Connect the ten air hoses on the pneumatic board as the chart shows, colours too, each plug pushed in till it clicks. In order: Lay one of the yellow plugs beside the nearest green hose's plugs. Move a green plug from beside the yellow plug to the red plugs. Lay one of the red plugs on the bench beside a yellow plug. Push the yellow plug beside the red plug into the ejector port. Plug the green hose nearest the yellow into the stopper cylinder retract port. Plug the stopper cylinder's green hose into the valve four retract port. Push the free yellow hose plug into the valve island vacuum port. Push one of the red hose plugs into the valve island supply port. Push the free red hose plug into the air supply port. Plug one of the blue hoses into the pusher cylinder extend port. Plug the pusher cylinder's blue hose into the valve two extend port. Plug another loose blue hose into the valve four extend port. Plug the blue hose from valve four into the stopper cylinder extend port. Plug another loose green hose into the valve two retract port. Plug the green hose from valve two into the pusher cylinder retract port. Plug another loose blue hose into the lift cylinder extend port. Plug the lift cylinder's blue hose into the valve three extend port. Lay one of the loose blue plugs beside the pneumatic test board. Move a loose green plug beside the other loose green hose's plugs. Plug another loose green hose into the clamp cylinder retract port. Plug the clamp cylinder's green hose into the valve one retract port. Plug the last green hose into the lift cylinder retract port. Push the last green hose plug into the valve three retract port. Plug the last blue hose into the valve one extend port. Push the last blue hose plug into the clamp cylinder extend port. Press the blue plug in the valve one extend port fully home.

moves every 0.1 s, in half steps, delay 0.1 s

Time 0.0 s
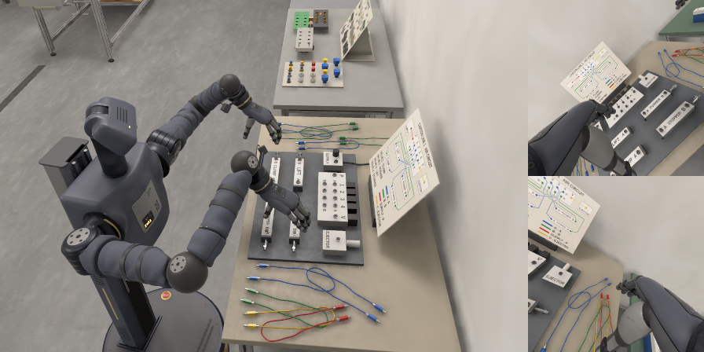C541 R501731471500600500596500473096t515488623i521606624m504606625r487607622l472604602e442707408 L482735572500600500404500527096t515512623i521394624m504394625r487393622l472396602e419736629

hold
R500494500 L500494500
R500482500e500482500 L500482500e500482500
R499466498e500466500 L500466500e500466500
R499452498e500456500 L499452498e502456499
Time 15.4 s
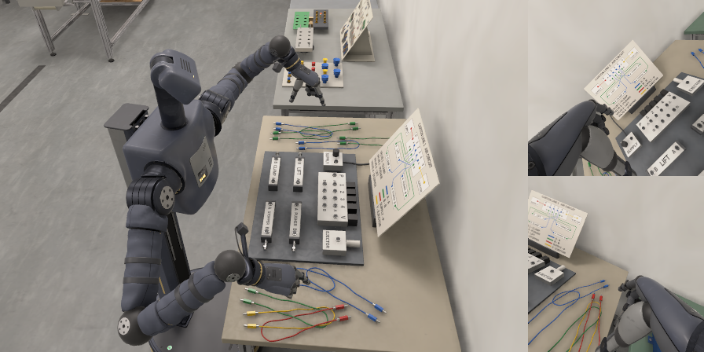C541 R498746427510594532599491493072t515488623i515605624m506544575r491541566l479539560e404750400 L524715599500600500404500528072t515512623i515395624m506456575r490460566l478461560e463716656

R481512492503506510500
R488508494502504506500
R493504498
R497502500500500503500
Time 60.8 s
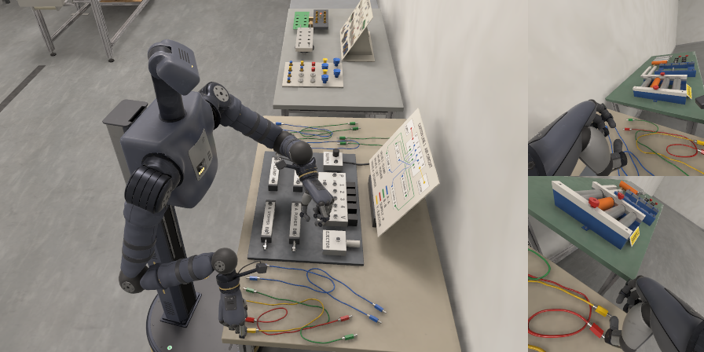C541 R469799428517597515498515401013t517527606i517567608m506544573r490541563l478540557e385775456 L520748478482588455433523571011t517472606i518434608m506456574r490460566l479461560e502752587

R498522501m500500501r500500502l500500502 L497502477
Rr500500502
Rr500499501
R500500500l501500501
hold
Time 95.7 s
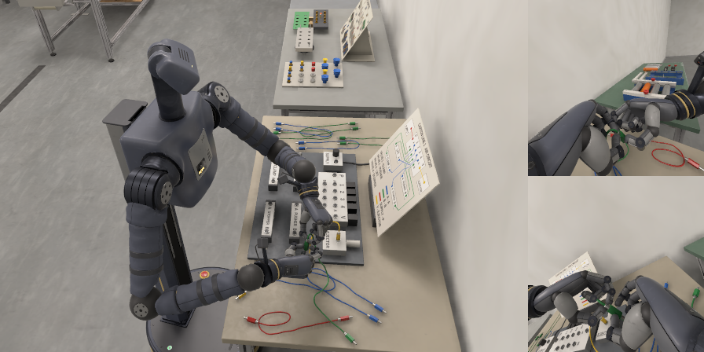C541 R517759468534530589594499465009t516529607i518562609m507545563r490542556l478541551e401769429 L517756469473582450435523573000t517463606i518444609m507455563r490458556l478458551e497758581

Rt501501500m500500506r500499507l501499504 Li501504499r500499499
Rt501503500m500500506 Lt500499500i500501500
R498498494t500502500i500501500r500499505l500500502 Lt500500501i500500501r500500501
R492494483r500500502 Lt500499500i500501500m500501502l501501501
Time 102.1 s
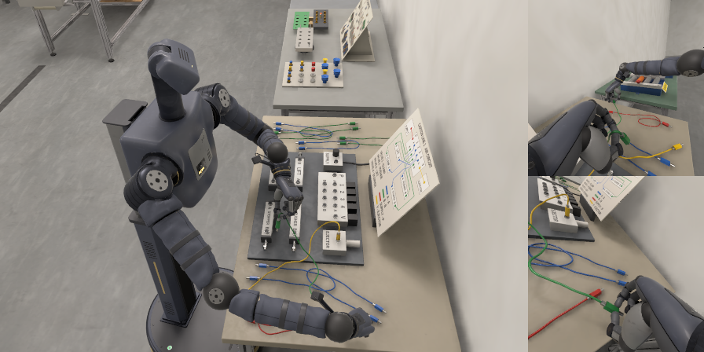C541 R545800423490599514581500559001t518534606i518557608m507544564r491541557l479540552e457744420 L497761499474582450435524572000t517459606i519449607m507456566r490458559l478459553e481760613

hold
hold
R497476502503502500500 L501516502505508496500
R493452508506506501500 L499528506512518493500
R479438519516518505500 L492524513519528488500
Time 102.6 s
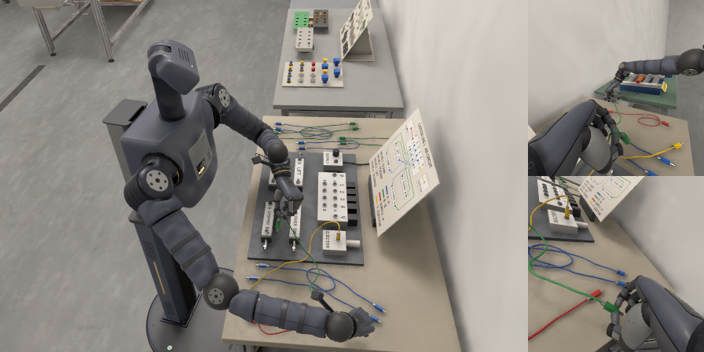C541 R545798424490598515581500558002t518534606i518557608m507545563r490542556l478541551e456744420 L498762499474583451437523574000t517459606i519449607m507456566r490458559l478459553e482760613

R465438534529532508500e440520470 L485510524523536485500
R454452542538538507500 L470492540527540479500
R451468548544542505500 L457482555528540474500
R447470553546542505500 L452502562525536471500
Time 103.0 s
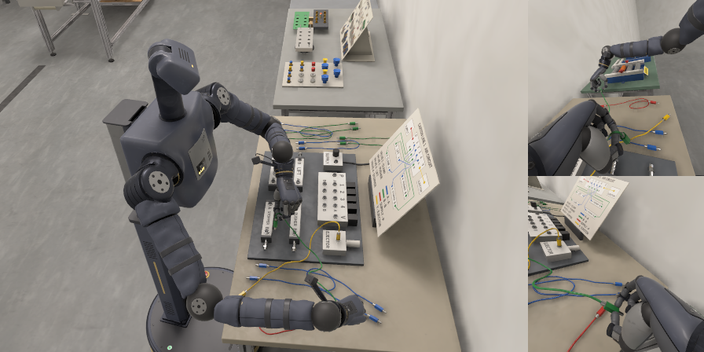C541 R538786431491594534592494540002t518534606i518557608m507545563r490542556l478541551e444749414 L494765505475593473460515590000t517459606i519449607m507456566r490458559l478459553e490752615

R446464558548540504500 L453532561521532471500t501496498i501503498m500500499r500499499
R450458566550538502500 L467562543513522480500i501504498m500499498r500499498l501500499
R453454571550538502500 L484580522506512491500i501503498
R456452571549538505500 L494572509t500498499i500502499
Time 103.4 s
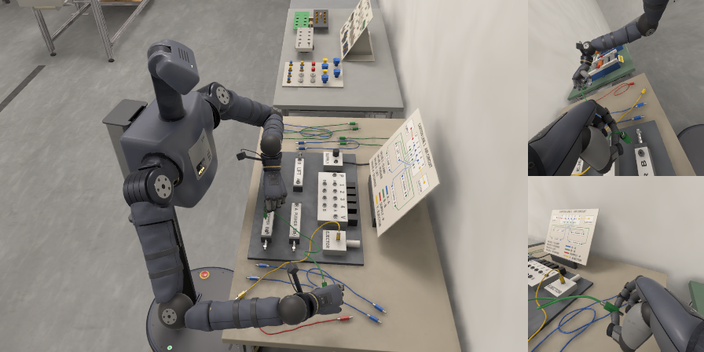C541 R527777444504576565599488507002t518534606i518557608m507545563r490542556l478541551e424758415 L486771517490599491483507598000t518459606i520450607m507456565r490458558l478459553e489747622

R460452573548536506500 L497552502502500499500m500500501r500500501
R466456568544534505500 L498528501l500500501
R472460562540530503500 L500508500
R478468547531524501500 Lm500501501
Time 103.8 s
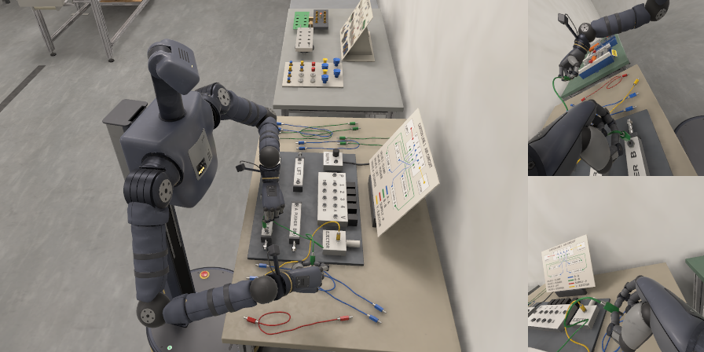C541 R519766460523550583597495476002t518534606i518557608m507545563r490542556l478541551e407765421 L485783518491599493485506599000t517460606i520450607m507455565r490458558l479459552e484750625

R485478534521516501500
R495488516513508500500
Lr500501500
hold
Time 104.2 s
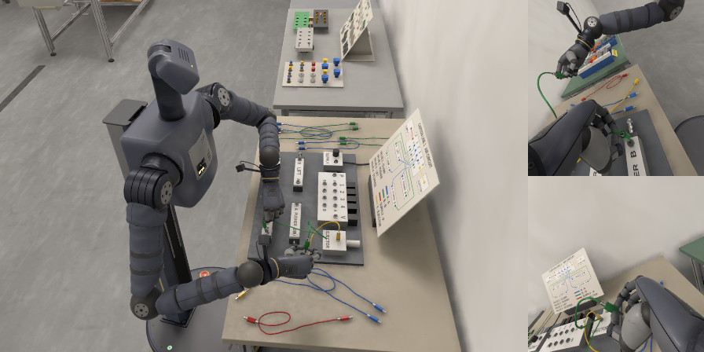C541 R516760468534536587593500463002t518534606i518557608m507545563r490542556l478541551e401769429 L485783518491599493485506599000t517460606i520450607m507456566r490457558l478459553e484750625

R499502498
hold
hold
hold
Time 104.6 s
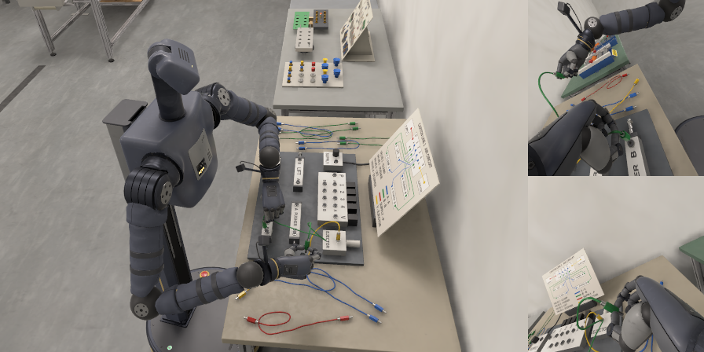C541 R516760468534535587593501463002t518534606i518557608m507545563r490542556l478541551e401769429 L485783518491599493485506599000t517460606i520450607m507456566r490458558l478459553e484750625

L504502499505500504500
L509506498512500509500
L510508497513500510500
L510506497512500509500
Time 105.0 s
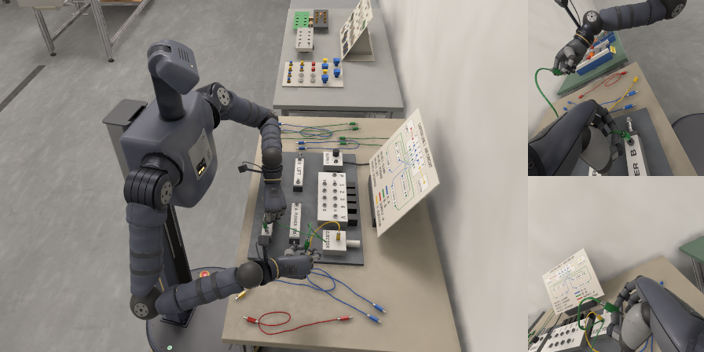C541 R516760468534536587593501463002t518534606i518557608m507545563r490542556l478541551e401769429 L486784518487599498485500599000t517460606i520450607m507456566r490458558l478459553e486750622

L506502498509500506500
L500500500
hold
hold
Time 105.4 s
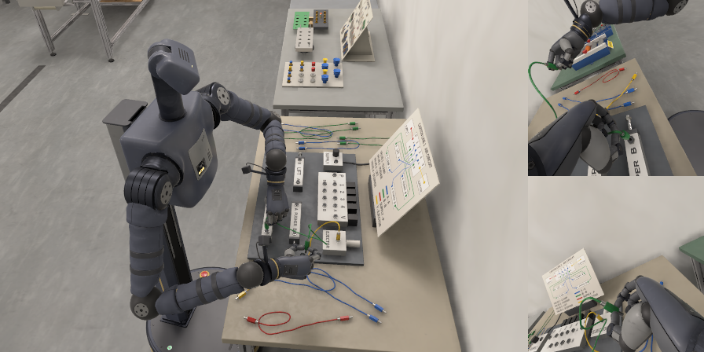C541 R516760468534536587593501464002t518534606i518557608m507545563r490542556l478541551e401769429 L487785518484599503485494599000t517460606i520450607m507456566r490458558l478459553e489750619

L500500500
hold
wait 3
L500500503
L500502503
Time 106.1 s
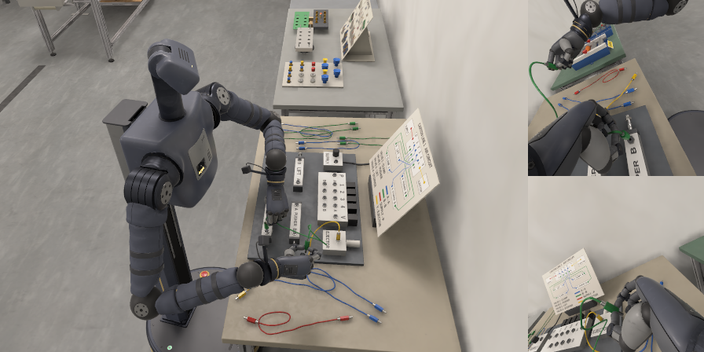C541 R516760468534536587593501464002t518534606i518557608m507545563r490542556l478541551e401769429 L487785518484599503485495599000t517460606i520450607m507456566r490458558l478459553e489750619

L500502503
L500504503
L500506503
L500506503
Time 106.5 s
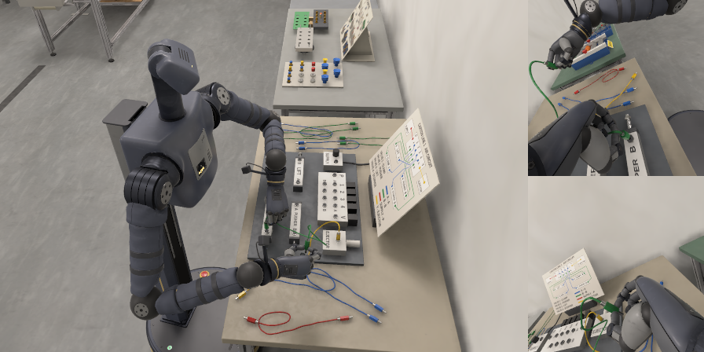C541 R516760468534536587593501464002t518534606i518557608m507545563r490542556l478541551e401769429 L487785519484599503485495599000t517460606i520450607m507456566r490458558l478459553e488750620

L500506500
L500506500
L500506500
L500506500
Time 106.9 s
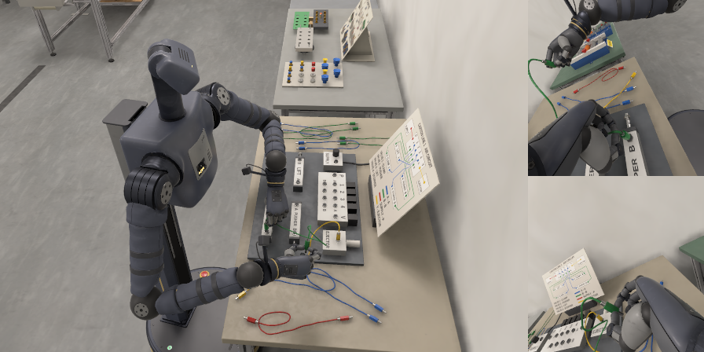C541 R516760468534536587593501464002t518534606i518557608m507545563r490542556l478541551e401769429 L487787519484599503485495599000t517460606i519449607m507456566r490458558l478459553e488750620

L500506500t501497499
L500508500t501496498i500503498r500499500
Lt501495498i501504498m500499499r500499499l500500499
Lt501494497i501505498m500499498r500499498
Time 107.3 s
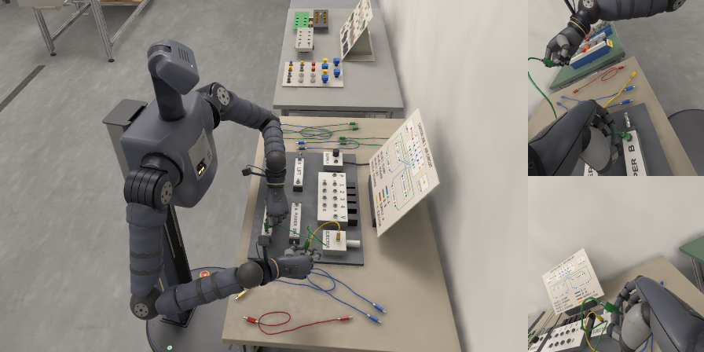C541 R516760468534536587593501464002t518534606i518557608m507545563r490542556l478541551e401769429 L487788519484599503485494599000t517460606i519449607m507456566r490458558l478459553e487751620

Lt501494497i501506497l500499498
Lt502493497m500500498
hold
Lr500499499
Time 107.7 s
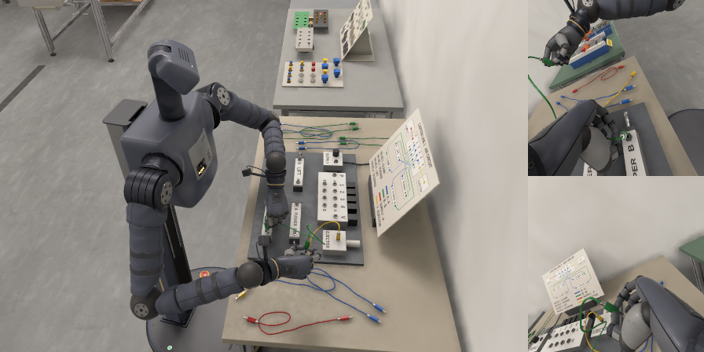C541 R516760468534536587593501464002t518534606i518557608m507545563r490542556l478541551e401769429 L487788519484599503485495599000t517460606i519449607m507455564r490457557l478458551e487751620

Lt501493496i501506496
hold
hold
hold
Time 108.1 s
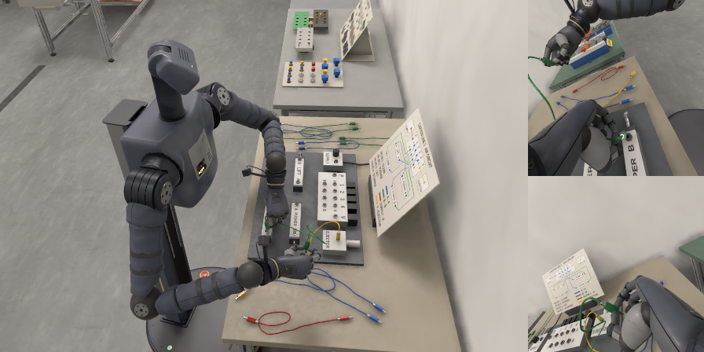C541 R516760468534536587593501464002t518534606i518557608m507545563r490542556l478541551e401769429 L487788519484599503485495599000t517459606i519449607m507455563r490456556l478458551e487751620

hold
R496492478492496503500 L500496500
R490484454485492507500 L500490500
R484474427473488511500 L499484498
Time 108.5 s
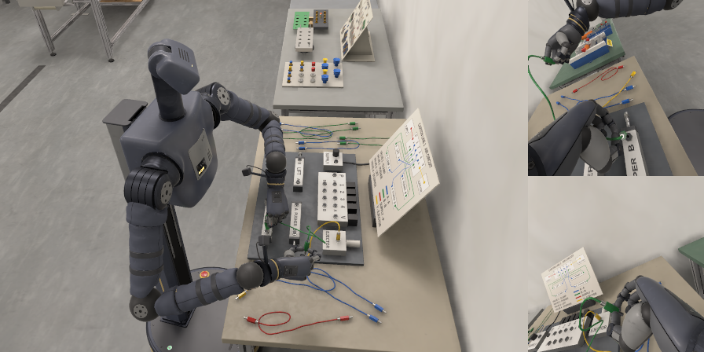C541 R516760466533538587593501465002t518534606i518557608m507545563r490542556l478541551e401768427 L487788519484599503485495599000t517459606i519449607m507455563r490456556l478458551e487751620

R478468409464486512500 L499482498
R471464399457484513500 L500480500
R465466398450482513500 L498474501
R453470402446484511500 L499464496
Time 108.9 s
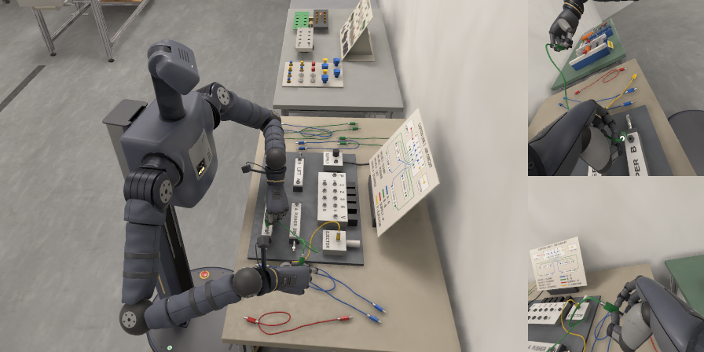C541 R510754444518565574597501475002t518534606i518557608m507545562r490542556l478541551e402754409 L487783519484599503485495599000t517459606i519449607m507455563r490456556l478458551e489750620

R441476409446486508500 L498456484
R437482420453486508500e456432465 L497458450499500498500
R440486430460488507500 L495470414498500497500
R452494446469492506500 L492488388499500496500
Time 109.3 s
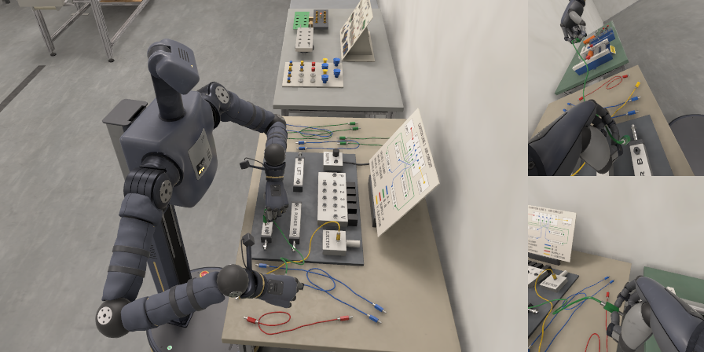C541 R497749425507589546599500485002t518534606i518557608m507545562r490542556l478541551e396736397 L486775511485599502485496599000t517459606i519449607m507455563r490456556l478458551e494750613

R466498465480494503500 L492502378499502496500
R482498483 L491508376496502495500
R494498495496500501500 L491508376496500495500
R498500501498500501500 L491510376496498495500
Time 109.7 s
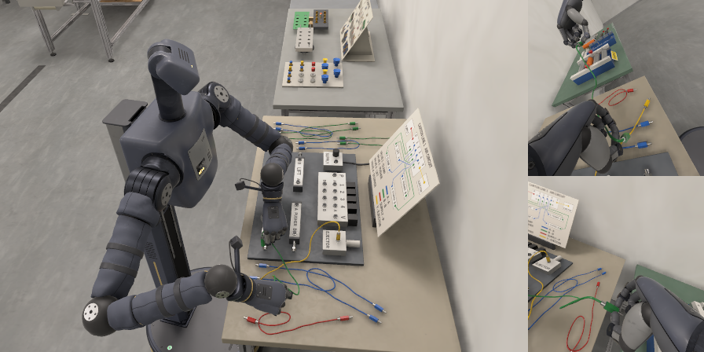C541 R491749417504594535599500489002t518534606i518557608m507545562r490542556l478541551e390731396 L485775488487599502486497599000t517459606i519449607m507455563r490456556l478458551e499756585

L494514379495500494500
L494534399
L496550425496500495500
L497554460
